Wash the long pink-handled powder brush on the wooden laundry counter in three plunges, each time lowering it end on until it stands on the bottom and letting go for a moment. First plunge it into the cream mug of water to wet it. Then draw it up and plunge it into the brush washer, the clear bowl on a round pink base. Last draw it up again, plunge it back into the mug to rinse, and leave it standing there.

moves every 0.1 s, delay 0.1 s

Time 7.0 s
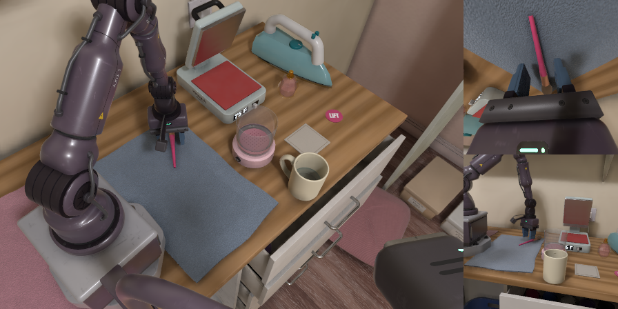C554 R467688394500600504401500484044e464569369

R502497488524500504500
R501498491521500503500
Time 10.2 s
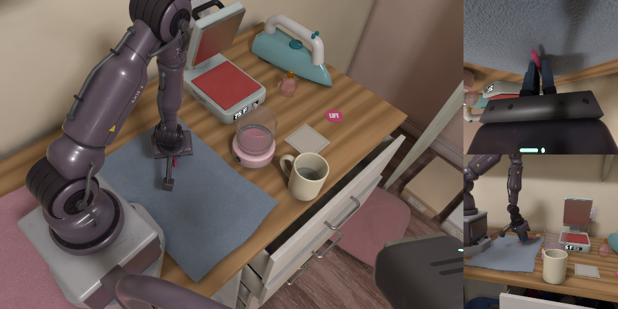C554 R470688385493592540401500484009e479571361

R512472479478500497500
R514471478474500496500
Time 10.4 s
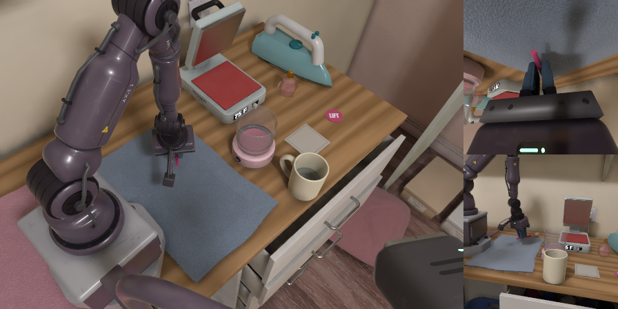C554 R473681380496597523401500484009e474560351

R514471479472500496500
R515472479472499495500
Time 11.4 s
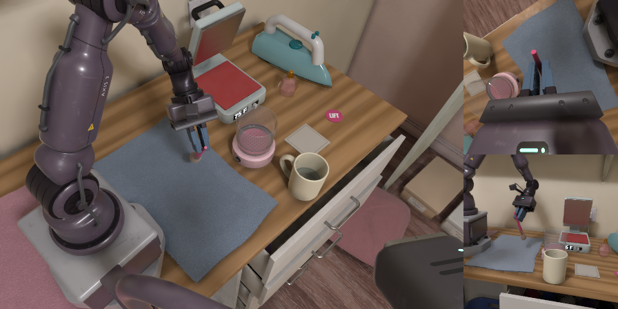C554 R493652361532573440411500454009e465555349

R529476490480484488500
R533476491482482488500
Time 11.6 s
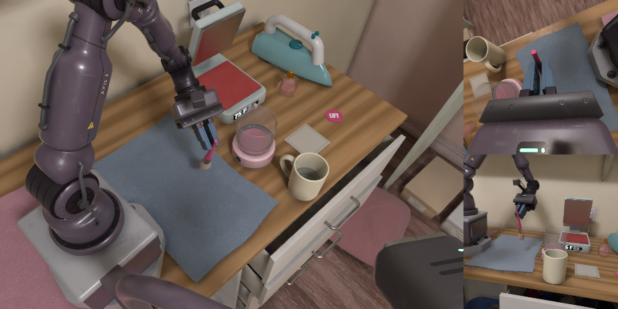C554 R499647359545560434417501444009e465555351

R538476493484481488500
R545477496488478489500
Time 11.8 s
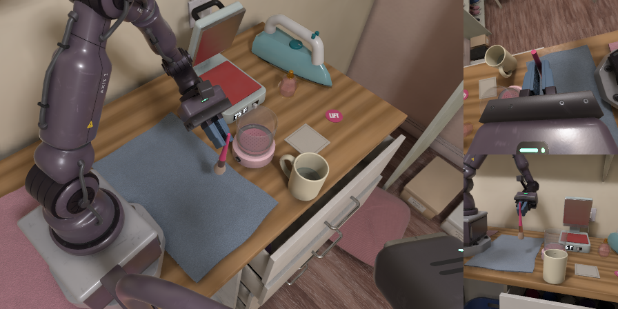C554 R508642358559548435426500432009e464555351

R551479499492475491500
R555483502496474494500
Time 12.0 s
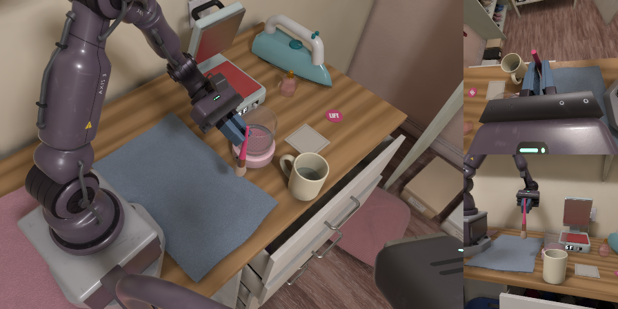C554 R516638358570541442436500423009e464555350

R557487506499473498500
R557492509500472500500
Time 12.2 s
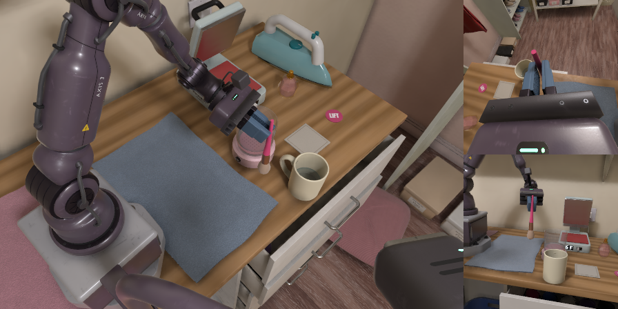C554 R528635359582537455452500412009e465554347

R554496511500474500500
R546500511501478500500
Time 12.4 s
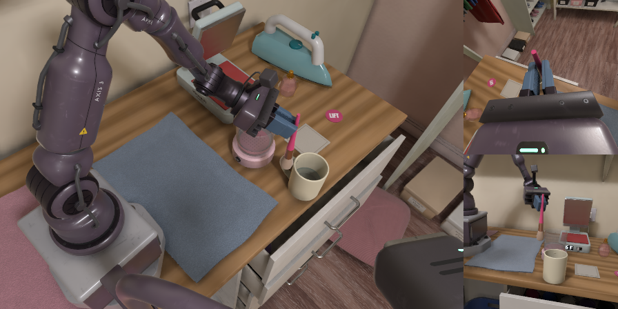C554 R540633361589536473471500404009e466553344

R536502509501482501500
R524502506500488501500
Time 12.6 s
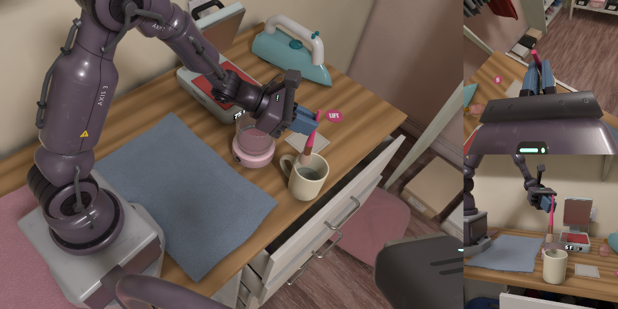C554 R549633363592536486485500401009e470554343

R514501504500493501500
R506501502501496500500
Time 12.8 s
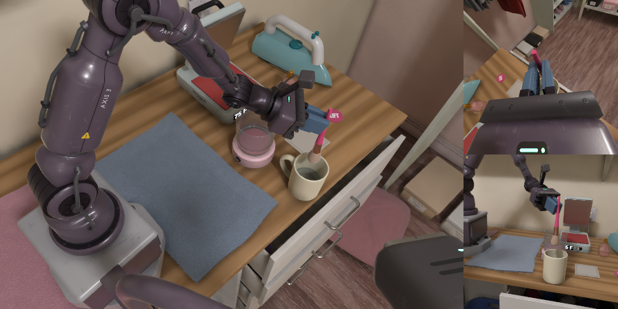C554 R554633365593537493493499400009e472555342

hold
R500501500
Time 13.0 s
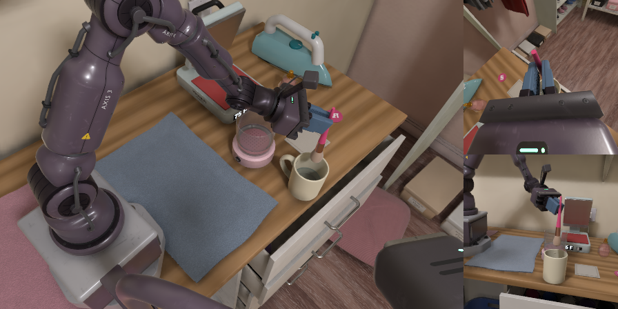C554 R555633365593537496496500400009e473555342

hold
hold
R501504500
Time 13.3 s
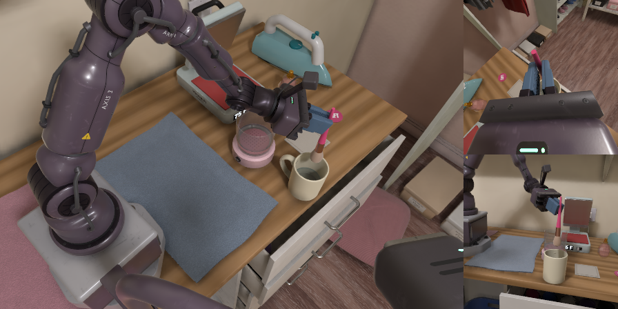C554 R555634365593537496496500400009e473555342

R501509500500500501500
R501518500
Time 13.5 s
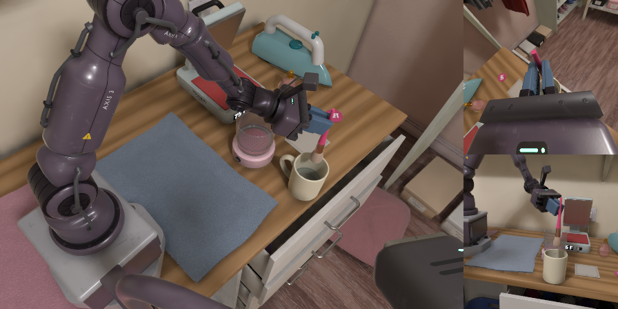C554 R555635365593537496496500400009e473555342

R501527500501500502500
R501535500
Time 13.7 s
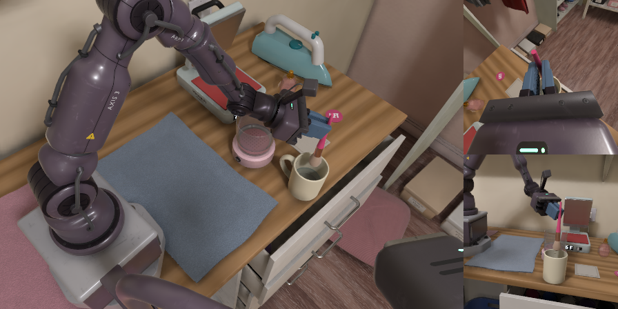C554 R555639365592538496496500400009e475557343

R501539500500500502500
R501540500
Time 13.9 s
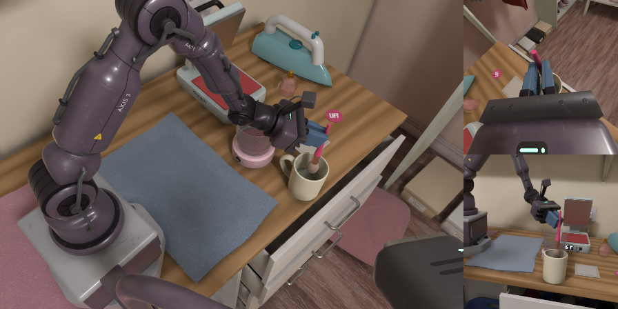C554 R556650365592539496495500400009e482564348

R501536500501500501500
R500528500
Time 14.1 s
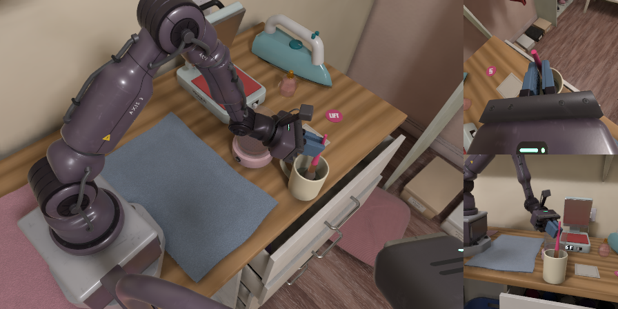C554 R556656365592540496495501400009e485566349

R499520500
R500514500
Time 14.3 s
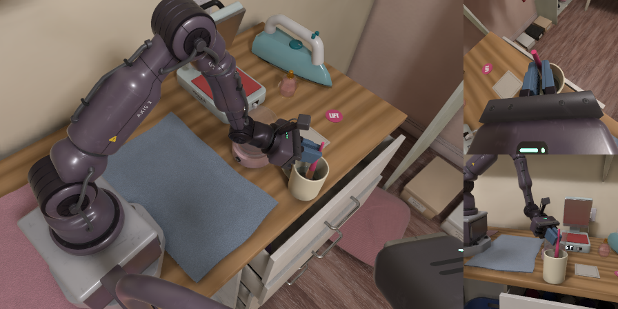C554 R556661365591540496495501400009e488571351

R500509500
R500505500
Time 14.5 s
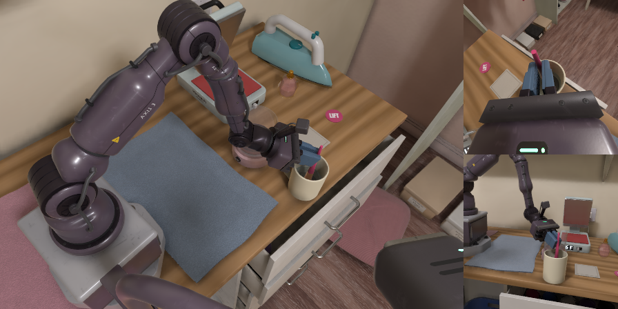C554 R556664365592540496495501400009e490574353

hold
hold
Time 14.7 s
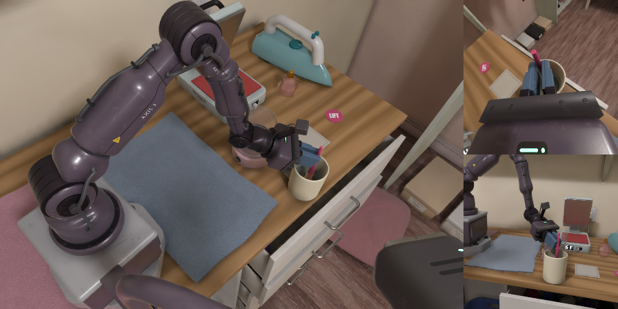C554 R556664365592540496495501400009e490574353

R499502500500500501540
R499502500500500501540
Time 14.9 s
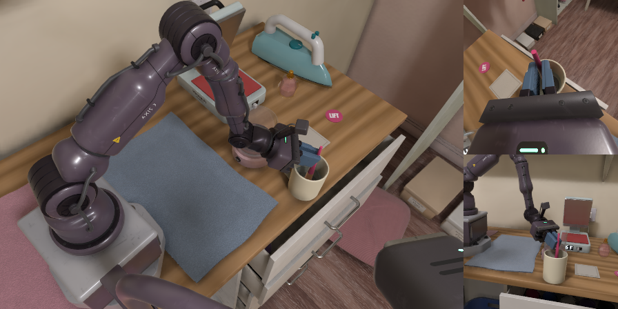C554 R556664365592540496495501400009e490574353

R500501500500500501537
hold
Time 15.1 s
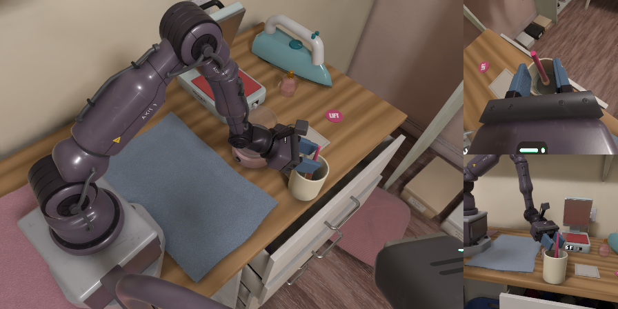C554 R556665365591541496495501400055e490574353

R500499500500500500500
hold
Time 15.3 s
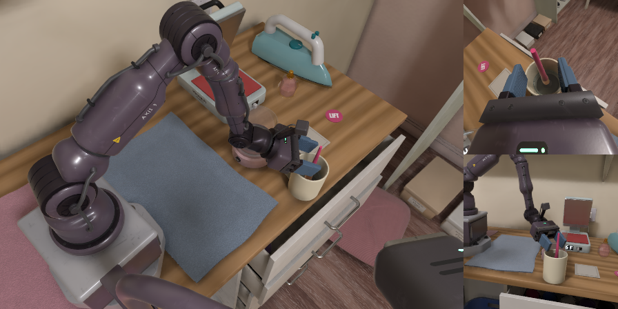C554 R556665365591541496495501400056e490574353

R500500500
hold
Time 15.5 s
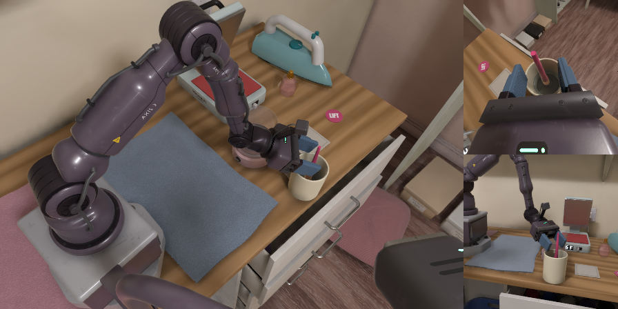C554 R556665365591541496495501400056e490574353

hold
hold
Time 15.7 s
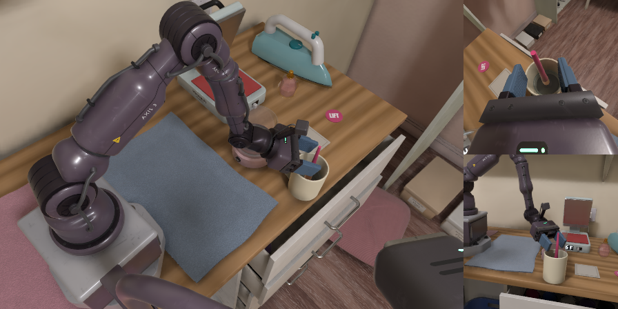C554 R556665365591541496495501400056e490574353

hold
hold
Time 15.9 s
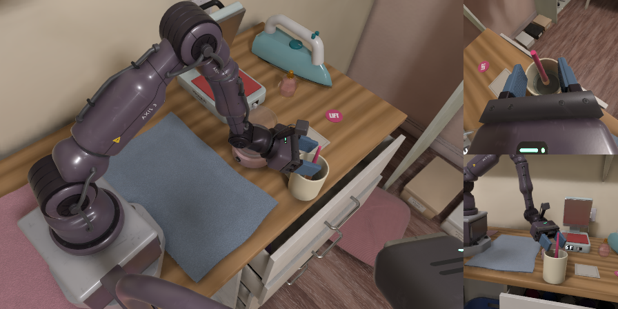C554 R556665365591541496495501400056e490574353

hold
hold
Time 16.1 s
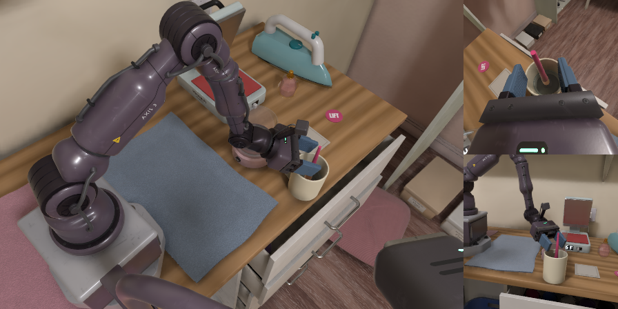C554 R556665365591541496495501400056e490574353

hold
hold
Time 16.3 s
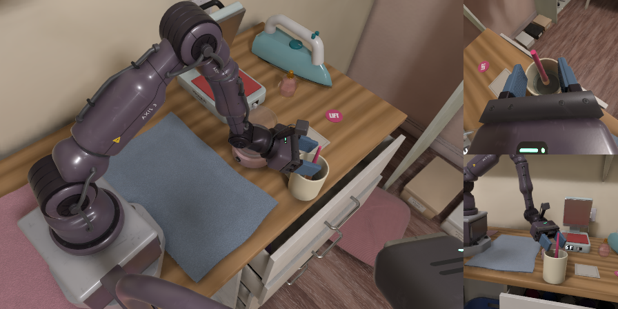C554 R556665365591541496495501400056e490574353

hold
R500500500500500500460
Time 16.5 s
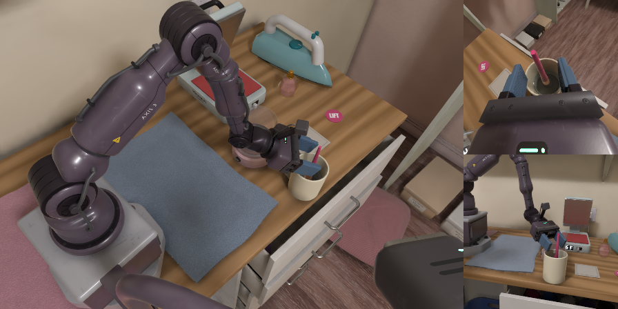C554 R556665365591541496495501400056e490574353

R500500500500500500460
R500500500500500500460
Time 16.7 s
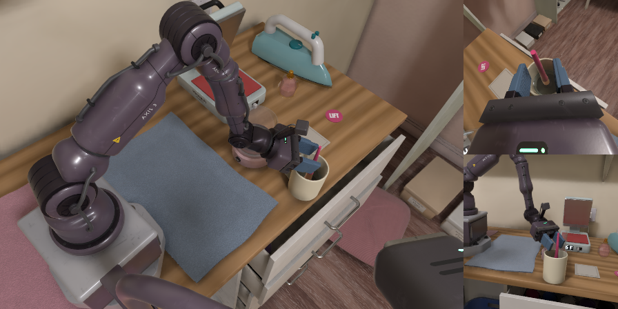C554 R556665365591541496495501400020e490574353

hold
hold
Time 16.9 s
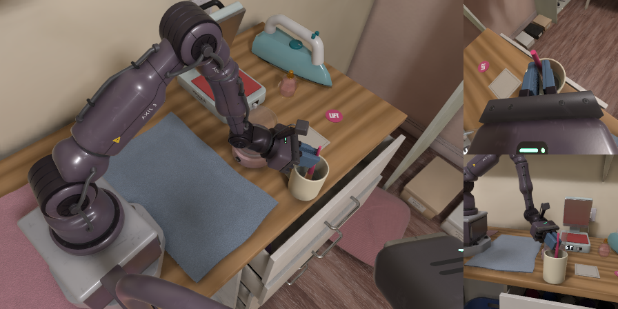C554 R556665365591541496495501400010e490574353

hold
hold
hold
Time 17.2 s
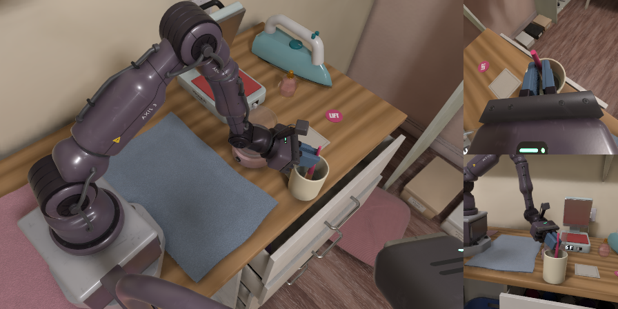C554 R556665365591541496495501400009e490574353

R500495500500499500500
R500488500500498500500
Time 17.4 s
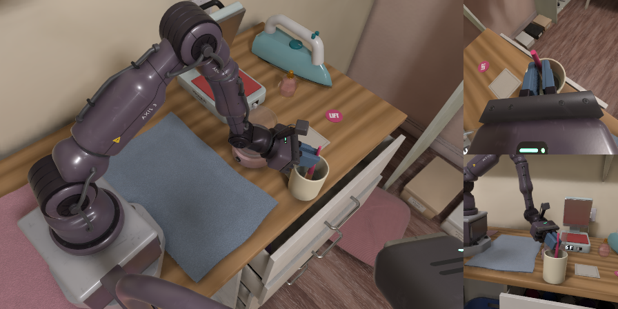C554 R556665365591541496496501400009e490574352

R500480499500497500500
R500473499500496500500
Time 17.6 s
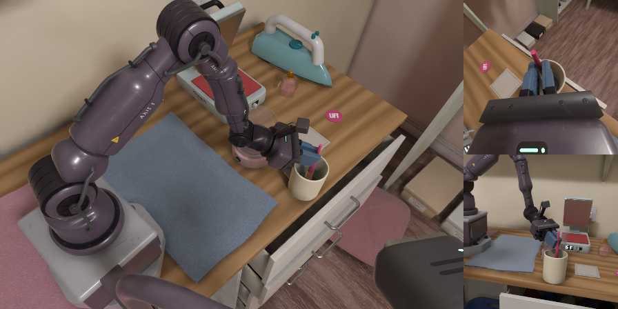C554 R556662365591541498497501400009e489572352

R500463499500494500500
R499455500500492500500
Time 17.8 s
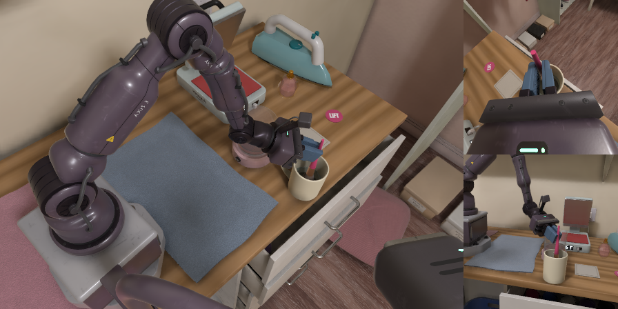C554 R556655365591541501501501400009e484564347

R498451501500492500500
R496451503500492500500
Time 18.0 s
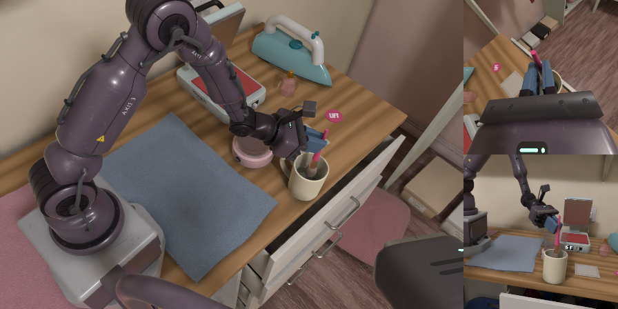C554 R555647365591541506506501400009e481561344

R486458512499492499500
R475467521499491499500
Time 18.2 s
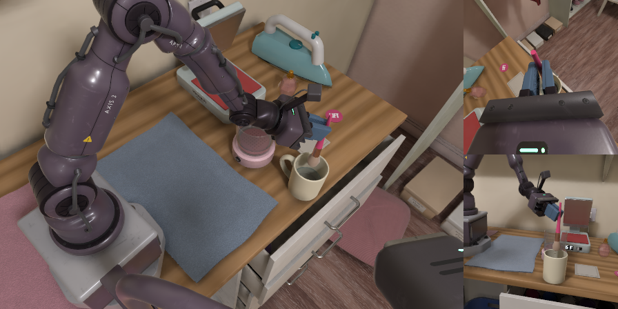C554 R554636365591541511512501401009e474554339

R468481530500491500500
R464492534500491500500
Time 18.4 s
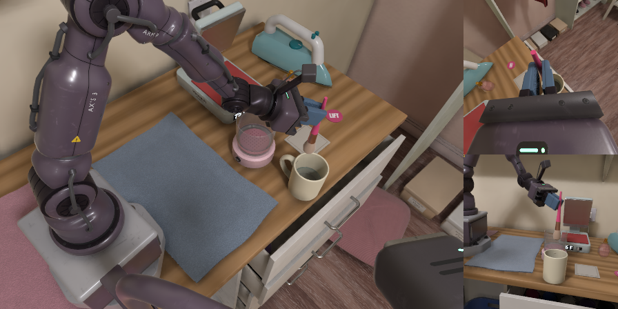C554 R549629370590540517518500402009e466550336

R461499536500491500500
R462500535500492500500
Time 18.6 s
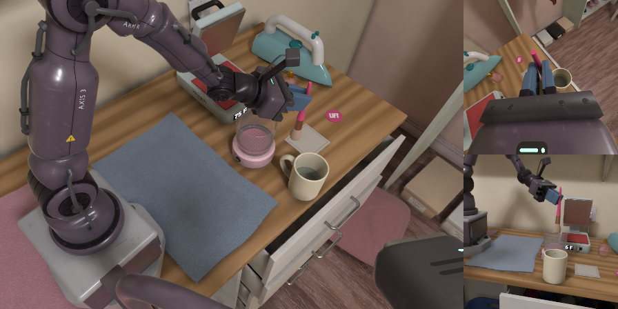C554 R541627377589540523525500403009e462549335

R467500531500493500500
R472500526500493500500
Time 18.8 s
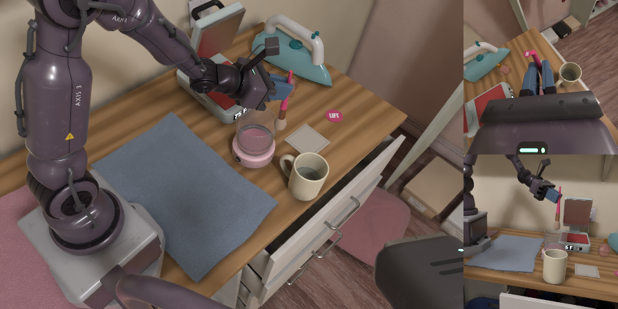C554 R533627384587540528531500405009e459548336

R480500519500495500500
R488500511500497500500
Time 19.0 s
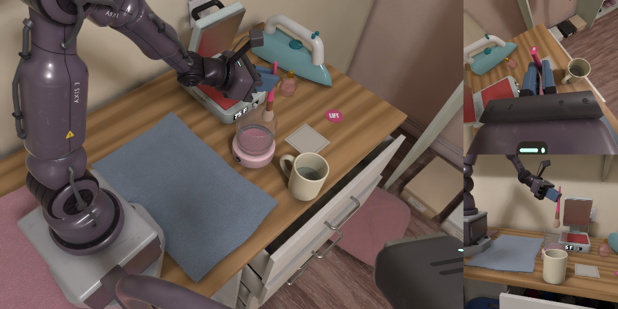C554 R526627390585540533536500407009e457548337

R495500505
hold
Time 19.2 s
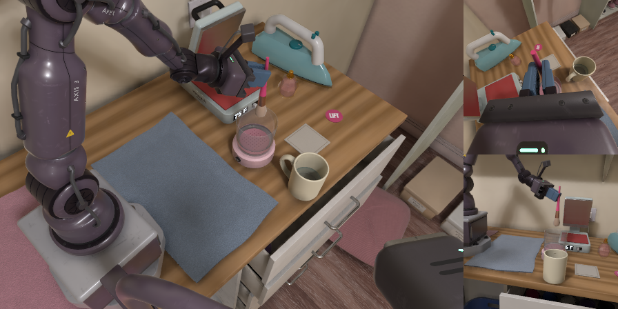C554 R523627392585540534538500407009e457548337

R500500501
hold
